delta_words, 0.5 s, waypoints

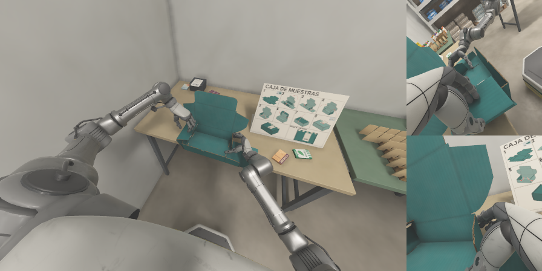R 151 624 481, -71 54 46, 40 -23 89, 100, tips 9 -6 133, 25 110 135, 7 111 135, -11 111 132. L -106 555 532, 2 100 0, -93 2 36, 39, tips 14 -23 134, 25 -78 134, 6 -78 135, -11 -79 131. Base. Camera 1439, 0 76 65, 100 0 0

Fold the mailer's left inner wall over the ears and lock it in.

R right 76 up 26 near 41 tipnear 4 cw 1 tipright 7 close 10t501507501i500495500m500495500r500495500 L right 30 up 4 near 10 ccw 8 tipleft 1 open 39t497518500i499472501m500480501r500481500 B500500500
